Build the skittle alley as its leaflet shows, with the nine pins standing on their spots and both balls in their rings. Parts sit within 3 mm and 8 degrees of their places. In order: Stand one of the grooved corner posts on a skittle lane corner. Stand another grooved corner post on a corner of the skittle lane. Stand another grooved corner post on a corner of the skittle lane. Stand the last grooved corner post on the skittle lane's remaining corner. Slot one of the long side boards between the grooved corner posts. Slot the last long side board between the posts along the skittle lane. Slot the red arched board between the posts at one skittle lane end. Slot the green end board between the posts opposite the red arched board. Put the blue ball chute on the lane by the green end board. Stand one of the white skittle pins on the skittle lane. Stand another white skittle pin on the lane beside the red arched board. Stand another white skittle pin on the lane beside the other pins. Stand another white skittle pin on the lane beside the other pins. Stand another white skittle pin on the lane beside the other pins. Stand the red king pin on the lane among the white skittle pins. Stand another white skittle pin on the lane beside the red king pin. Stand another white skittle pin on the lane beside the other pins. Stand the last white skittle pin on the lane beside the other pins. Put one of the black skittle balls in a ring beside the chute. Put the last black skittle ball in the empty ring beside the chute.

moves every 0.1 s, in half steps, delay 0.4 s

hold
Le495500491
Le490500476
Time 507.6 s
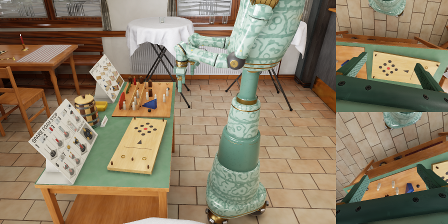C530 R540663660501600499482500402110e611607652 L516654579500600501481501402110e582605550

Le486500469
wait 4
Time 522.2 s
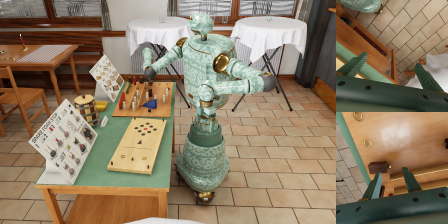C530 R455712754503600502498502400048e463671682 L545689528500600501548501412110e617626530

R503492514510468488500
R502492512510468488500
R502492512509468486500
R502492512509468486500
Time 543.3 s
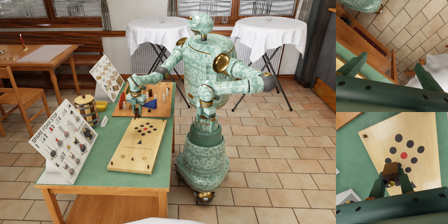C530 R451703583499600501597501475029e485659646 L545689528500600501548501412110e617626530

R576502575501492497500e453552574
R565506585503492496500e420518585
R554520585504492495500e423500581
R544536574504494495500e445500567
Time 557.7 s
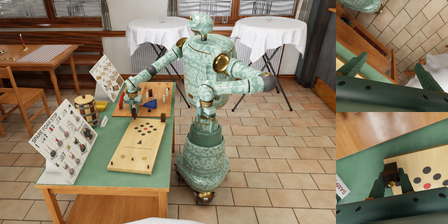C530 R439718612500600500599500486030e463670680 L545689528500600501548501412110e617626530

R502510499
R500510500
R500510500
R501508502
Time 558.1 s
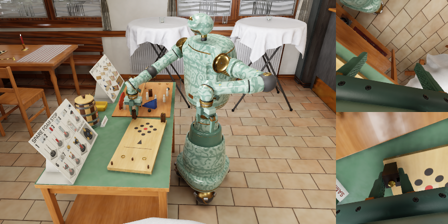C530 R439721612500600500599500486030e463671680 L545689528500600501548501412110e617626530

R501506502
hold
hold
R500500500500500500518
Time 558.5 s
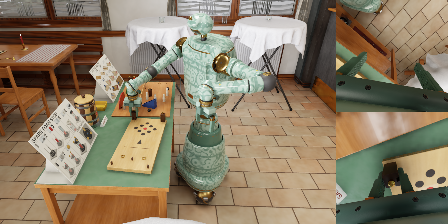C530 R439723612500600500599500486030e464672680 L545689528500600501548501412110e617626530

hold
hold
hold
R502492499
R502470499
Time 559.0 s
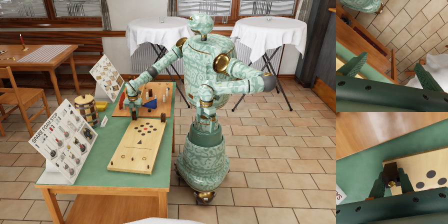C530 R439724612500600500599500486041e464672680 L545689528500600501548501412110e617626530

R500446504
R497424515500504500500
R494420532502508499500
R490440562502512499500
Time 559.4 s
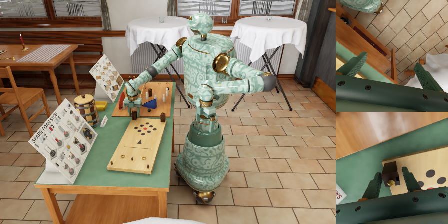C530 R439723612500600500599500486048e464672680 L545689528500600501548501412110e617626530

R484466590500516500500
R481486605500518500500e483500597
R482496607501520497500e492502597
R482500607501520497500e497498597
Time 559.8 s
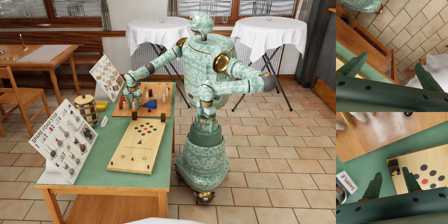C530 R438707617499600500598500482048e459666684 L545689528500600501548501412110e617626530

R482500607502520499500e501494597
R480500608502520499500e507492596
R479500606501520497500e513488593
R482500607501520497500e518486590
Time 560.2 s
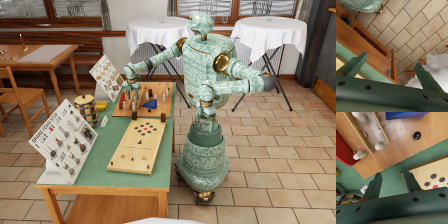C530 R434704639499600499595500469048e455665704 L545689528500600501548501412110e617626530

R482500607502520499500e523484587
R481498605502520499500e528482583
R481498605500520500500
R483500604500520500500
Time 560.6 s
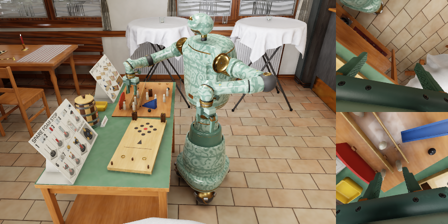C530 R430704662500600499589500455048e457664725 L545689528500600501548501412110e617626530

R483500604502518499500
R481498605502518499500
R480498603500520500500
R480498603500520500500
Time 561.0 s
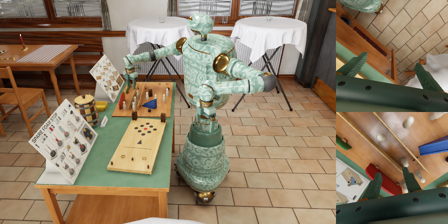C530 R425704685500600499581500442048e463660744 L545689528500600501548501412110e617626530

R481498605500520500500
R481498605501520502500
R483498604501520502500
R482498602500518500500
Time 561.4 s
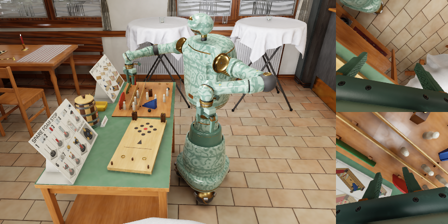C530 R421704708500600500572500431048e471652758 L545689528500600501548501412110e617626530

R482498602500518500500
R481498605500520500500
R483498604502520499500
R483498604502520499500
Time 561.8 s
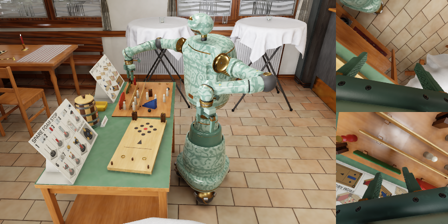C530 R417704731500600500561500420048e478641768 L545689528500600501548501412110e617626530

R482504600501520502500
R483516588501516502500
R487526570502512499500
R492534540502508499500
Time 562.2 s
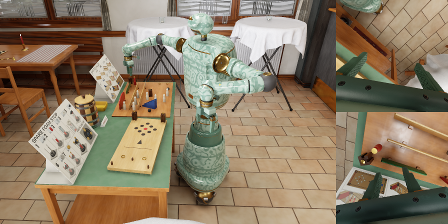C530 R412704753500600500548500412048e481634771 L545689528500600501548501412110e617626530

R498532517
R500518504
R500506500501500502500
hold
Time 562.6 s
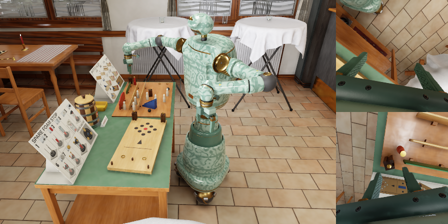C530 R409708771501600500538499408048e480637770 L545689529500600501548501412110e617626530

hold
hold
R499516498500498500500
R497536499500496500500
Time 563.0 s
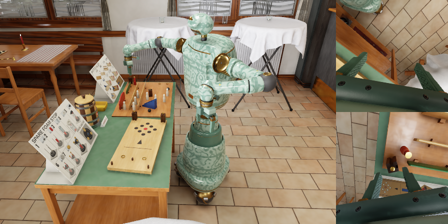C530 R409711772500600500537500407048e479639769 L545689528500600501548501412110e617626530

R497552499500496500500
R500558500
R500552500
R500538500
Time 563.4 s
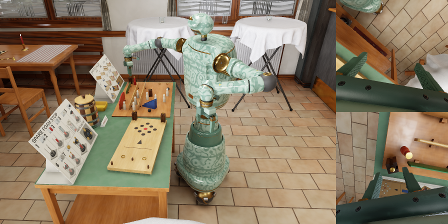C530 R409714772500600500538500408048e479640769 L545689528500600501548501412110e617626530

R500520500
hold
hold
hold
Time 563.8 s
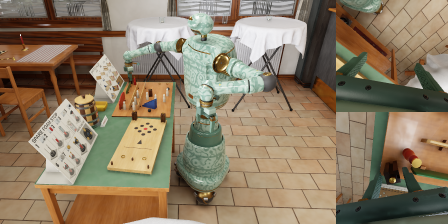C530 R408726772500600500540500408048e477648766 L545689528500600501548501412110e617626530

R500500500500500500460
R500500500500500500460
R502498499500500500464
hold
R500486500
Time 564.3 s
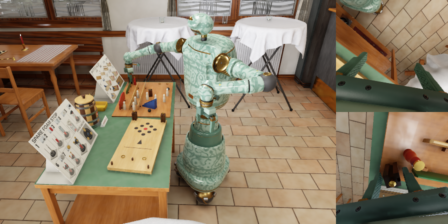C530 R408727772500600500539500408048e477650765 L545689528500600501548501412110e617626530

R500464500
R502438499
R503414494
R506414472499494498500
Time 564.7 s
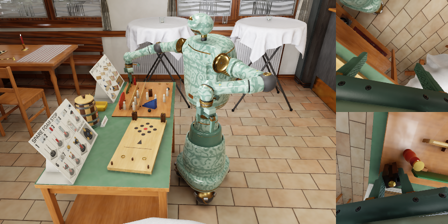C530 R408727772500600500539500408029e477649765 L545689528500600501548501412110e617626530

R509432439499488498500
R509456414499484498500
R510478400499482498500
R511492392498482501500
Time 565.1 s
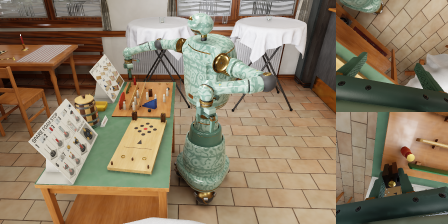C530 R408715771499600501539501408029e479641769 L545689529500600501548501412110e617626530

R511496392498482501500
R511496392499480498500
R512496394499480498500
R512496394500480500500
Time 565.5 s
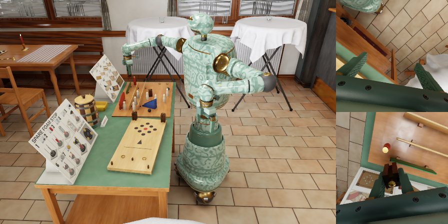C530 R410704754500600501549501413029e480636770 L545689528500600501548501412110e617626530

R512496394500482500500
R512496394497482499500
R512496394497482499500
R512494394500482500500
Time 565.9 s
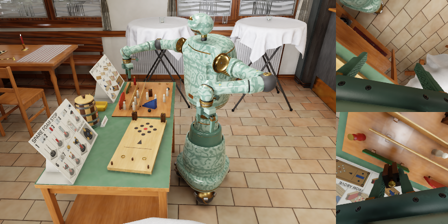C530 R413703731500600501562500421029e476644766 L545689528500600501548501412110e617626530

R511494392500480500500
R512496394500480500500
R512496394500482500500
R512498394498482501500e471524423
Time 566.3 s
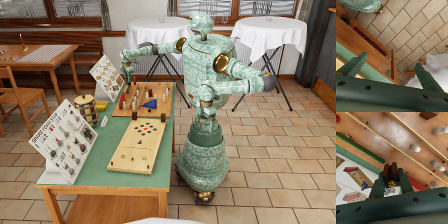C530 R415703708500600500572500431029e469653756 L545689528500600501548501412110e617626530

R513498396498480501500e473522419
R513498396500480500500e476516416
R513500396500482500500
R512498394498482501500
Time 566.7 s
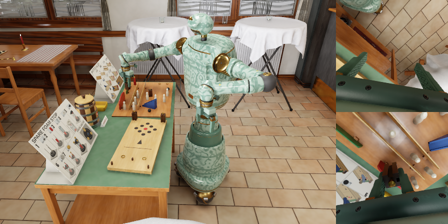C530 R418702684500600501581500442029e461658741 L545689528500600501548501412110e617626530

R512498394498482501500
R510498395498482501500
R512500394498480501500e501504400
R512500394498480501500e509502398
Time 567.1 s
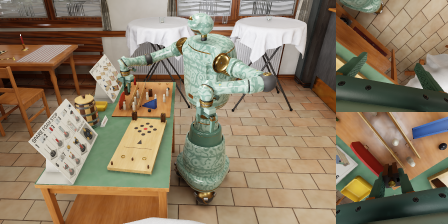C530 R421702661500600501589500454029e455662722 L545689528500600501548501412110e617626530

R512500394498482501500e515494395
R511498401499482503500e517486399
R511498409499484503500
R507500424498486501500
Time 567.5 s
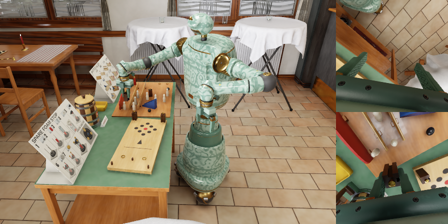C530 R423702637501600500595499468029e454662701 L545689528500600501548501412110e617626530

R505500445498490501500
R503498467498494501500
hold
R500500500
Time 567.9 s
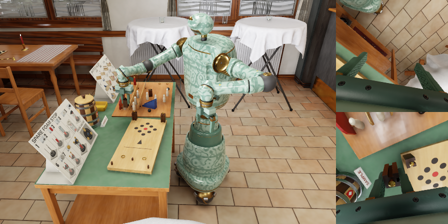C530 R426702615500600501598500481029e458659679 L545689528500600501548501412110e617626530

hold
hold
B501501500
B503505500
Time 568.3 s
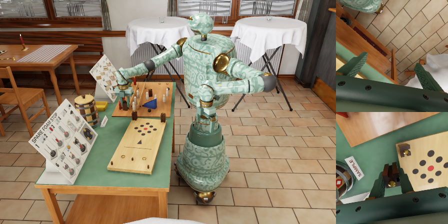C530 R426701607500600500599500486029e461656670 L545689528500600501548501412110e617626530

B505510499
B508515499
B512521499
B515526499
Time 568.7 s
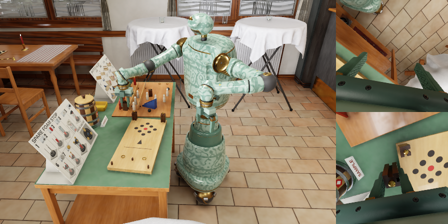C530 R426701607500600500599500486029e460656670 L545689528500600501548501412110e617626530

B517530499
B519534499
B521537498
B524541498
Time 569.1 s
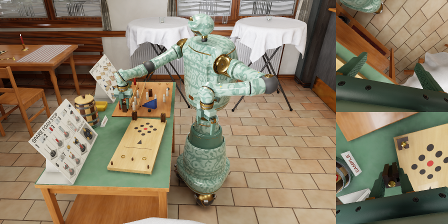C530 R426701600500600500599500486029e460656663 L545689521500600500548501412110e617626522

B525544498
B526546498
B527548498
B527548498
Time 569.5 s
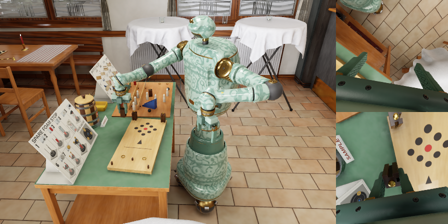C530 R426701584500600500599500485029e460656647 L544689504500600501548501412110e616626505

B528549498
B528548498
B528548497
B526546498
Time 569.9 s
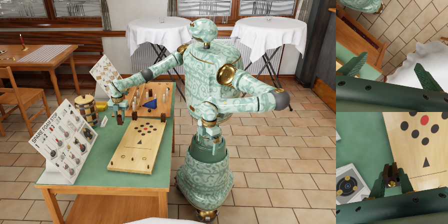C530 R425702561500600500599500485029e460656624 L543689481500600501547501412110e615626482

B525544498
B524541498
B522538498
B519534498
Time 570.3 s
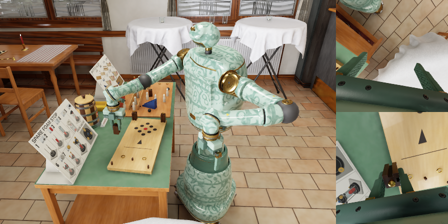C530 R424702538500600500599500484029e459656601 L541689457500600501546501411110e613626457

B517531499
B515526499
B512521499
B509516499
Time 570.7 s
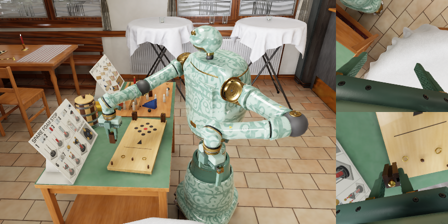C530 R423702517500600500599500484029e458656580 L539689436500600501546501411110e612626436

B506511500
B503506500
hold
hold
